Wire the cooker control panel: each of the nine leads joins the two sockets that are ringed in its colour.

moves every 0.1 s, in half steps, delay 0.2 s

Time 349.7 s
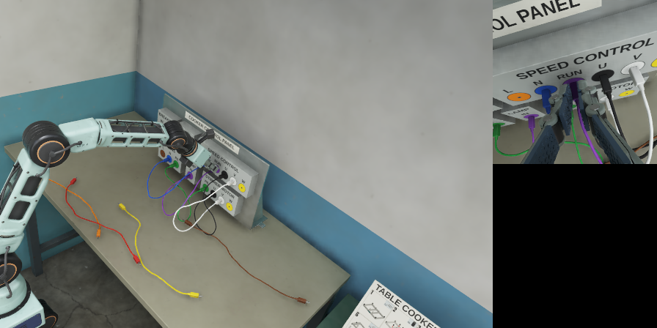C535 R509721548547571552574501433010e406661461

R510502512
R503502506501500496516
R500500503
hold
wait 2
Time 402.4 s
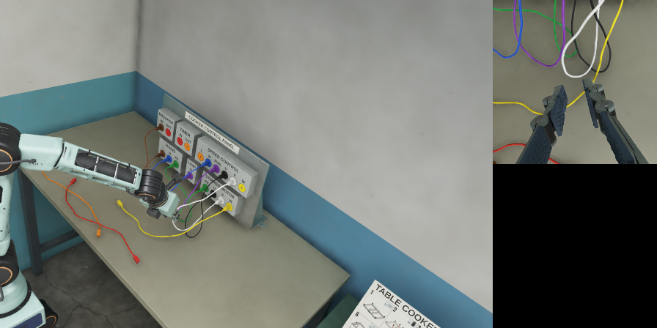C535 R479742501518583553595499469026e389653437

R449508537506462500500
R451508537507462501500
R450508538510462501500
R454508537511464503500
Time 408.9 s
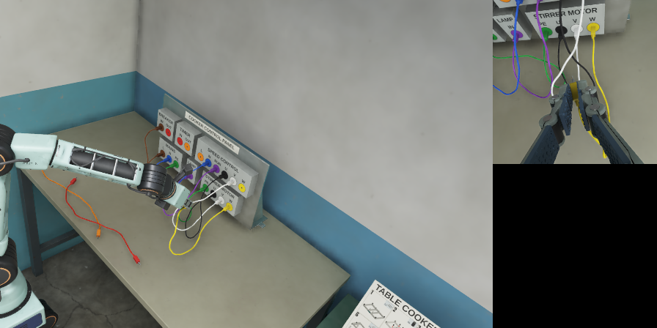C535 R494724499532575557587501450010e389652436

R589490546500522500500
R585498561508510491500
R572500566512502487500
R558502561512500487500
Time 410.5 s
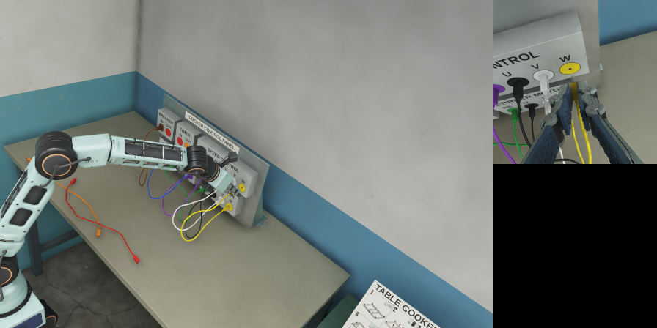C535 R529721522548570552574500432010e414662452

R507498513
R509500511
R510502510
R509500508
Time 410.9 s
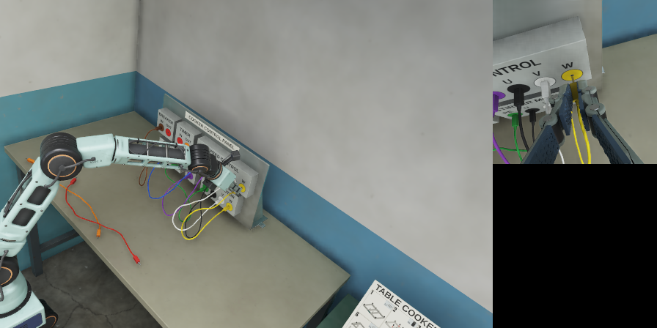C535 R531721524548570552574500432010e416664454

hold
hold
R503500503
hold
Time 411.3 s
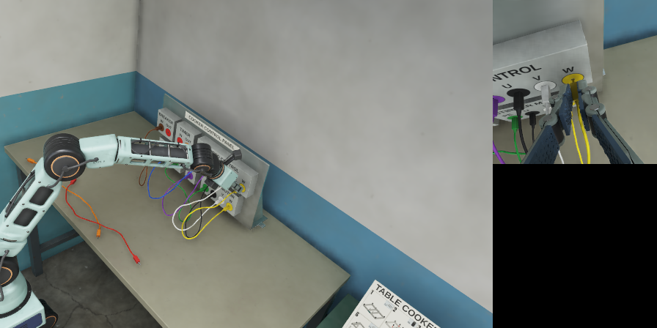C535 R532721525548571552574500432010e418665455

R504500504
R507500510
R513500515501500499500
R519502521503500497500
R522504523504500496500
hold
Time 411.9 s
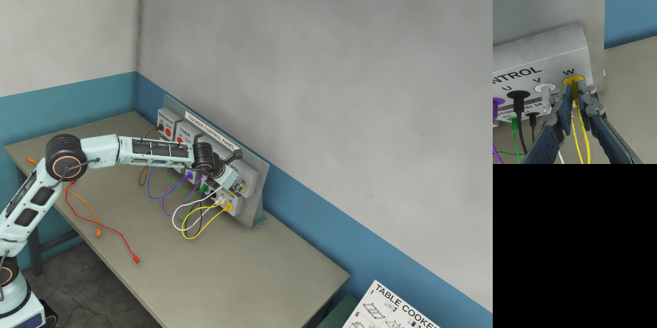C535 R532721526548571552574500432010e419666456

R517504519
hold
hold
R510502510
R503500503503500497516
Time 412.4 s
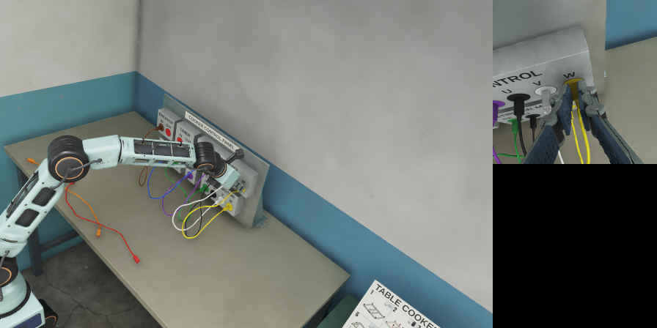C535 R533721527547571552574500433010e420667456

R501500501
hold
hold
hold
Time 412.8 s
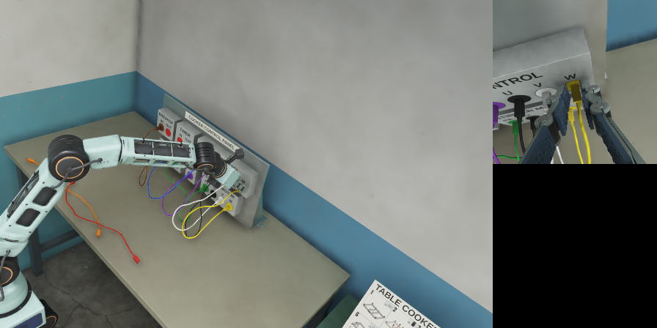C535 R533721527548570553574500433024e420666456

hold
Re495502511
hold
Re492502523
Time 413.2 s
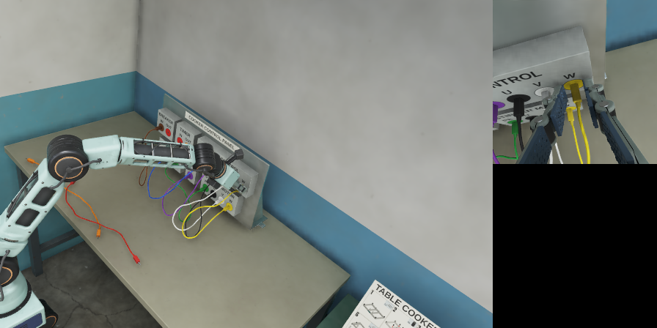C535 R533721527548570553574500433026e419666455

hold
Re491504524
R497496494
R487486490497500500500
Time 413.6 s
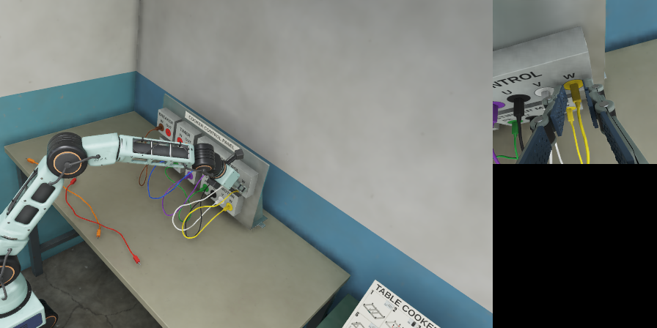C535 R533721527548570553574500433026e418666459

R475474471496500502500
R458468454493500507500
R442476439492500509500
R432494430492496509500
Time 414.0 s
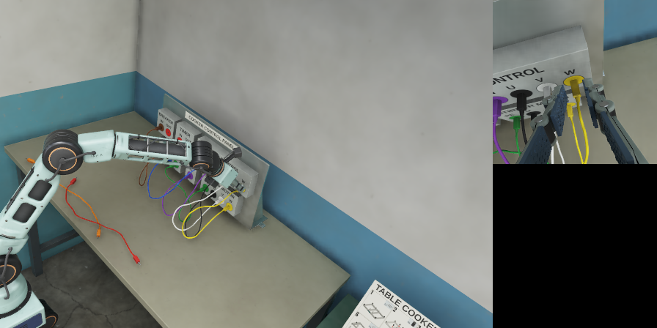C535 R530719524548571552574500433026e414664460

R419508445493494507500
R407516476493494507500
R398518511492492506500
R403516535492492506500
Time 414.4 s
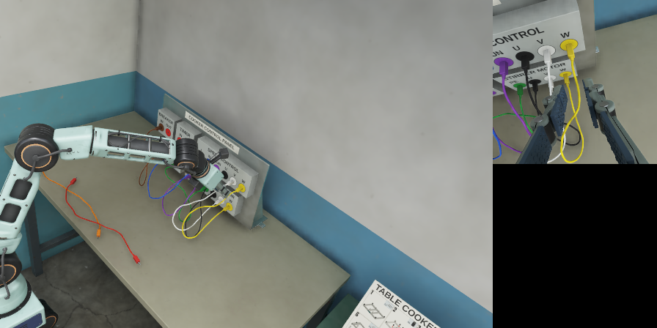C535 R516716511543576549575500434026e403657450

R405514553492492509500
R411512562493492507500
R415512566493492504500
R414510567493492504500
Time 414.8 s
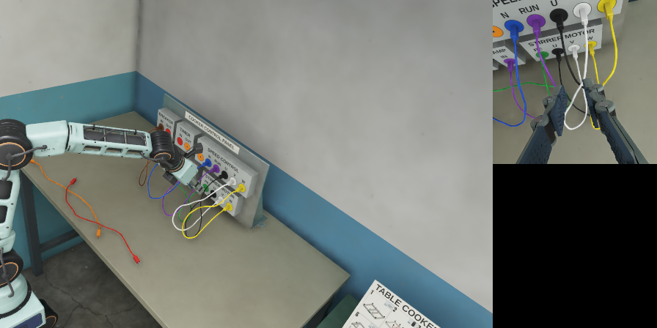C535 R495720517537580547579500438026e391654444

R417510564496492504500
R417510564496492504500
R414512567496492504500
R415512566497492503500
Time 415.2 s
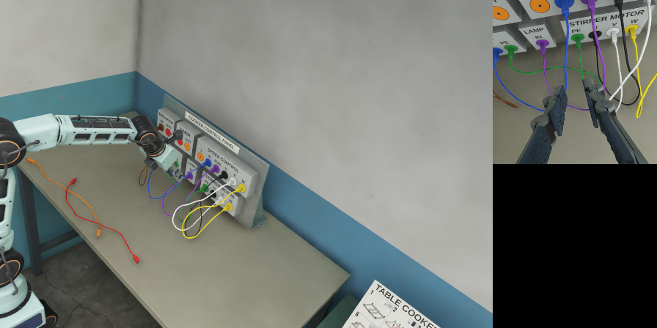C535 R476722530532583545582499443026e387653443

R414510564499492501500
R414510564499492501500
R415512563497492503500
R415512563497492503500
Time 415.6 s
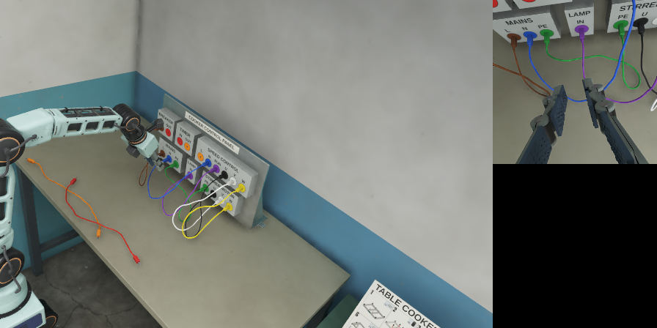C535 R457724545528585545585499448026e385653444

R411512562499492501500
R410514558499492501500
R408518548497492503500
R405522536497492503500
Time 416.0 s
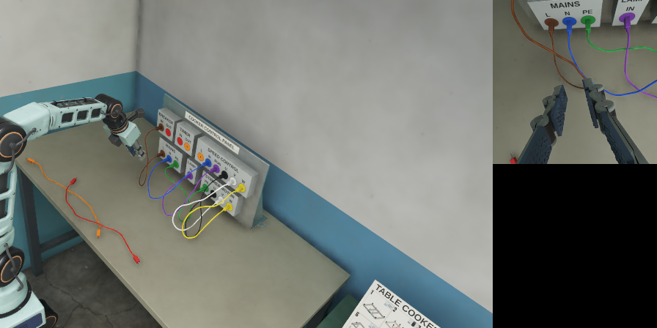C535 R438727558525586545588499453026e383653449

R399528522503492500500
R400532507510492496500
R399534490517492494500
R405536476521492492500
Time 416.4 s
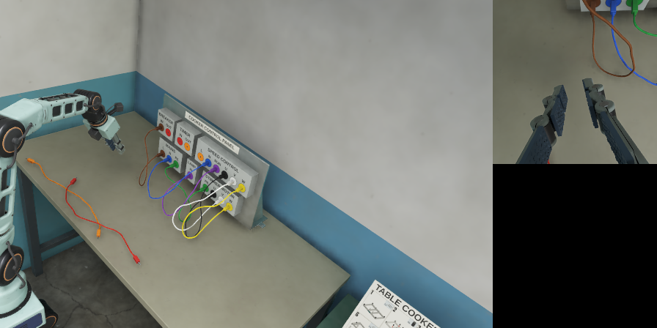C535 R417732566522587545591499458026e381654451

R413538464522494491500
R418540458521494492500
R430536458515494495500
R444530463511496497500e503498470
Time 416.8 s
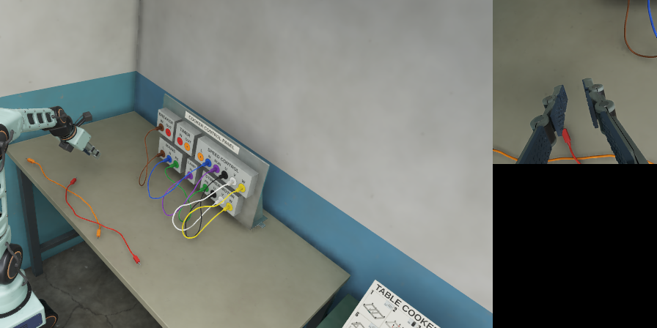C535 R397740562524577558593499462026e377652440

R461522471e507500484
R473516482503500500500
R487510490500500500500
R490506493
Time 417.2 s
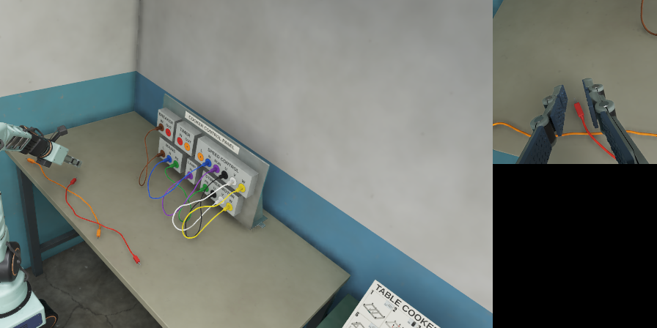C535 R384746553524571566594500466026e377652433

R494504494
R497502497
hold
hold
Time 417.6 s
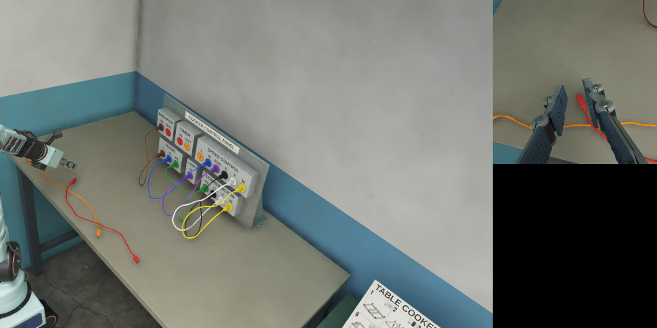C535 R381748552524571566594500466026e377652432

R500510503
R502524504
R503544506500496500500
R506558506500494500500
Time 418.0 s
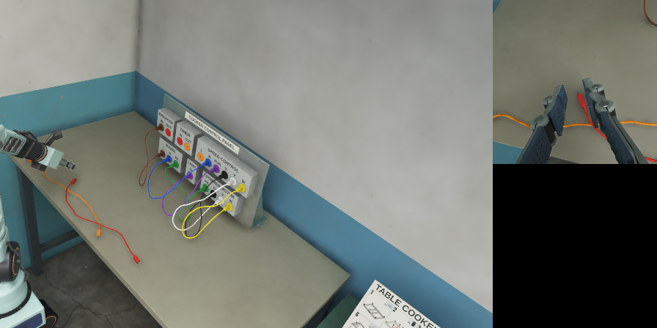C535 R381749552524571566594500466026e377652433

R506560506500494500500
R502548504
R499534501
R500524500
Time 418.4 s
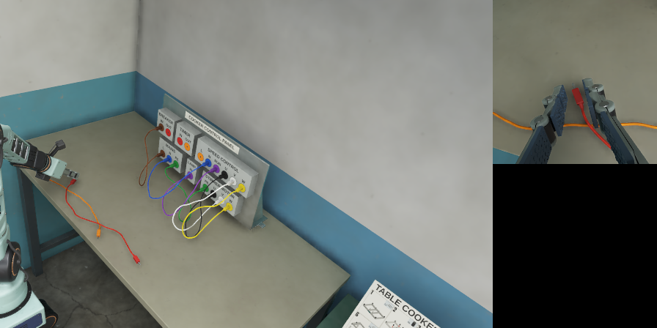C535 R382761553522571567595500469026e376652441

R501516499
R500510500
R500504500
R500502500
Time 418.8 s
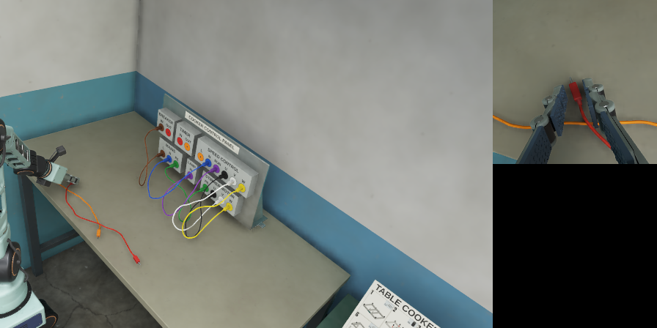C535 R382766553522571567595500469026e375653446

hold
R500500500500498500500
hold
hold
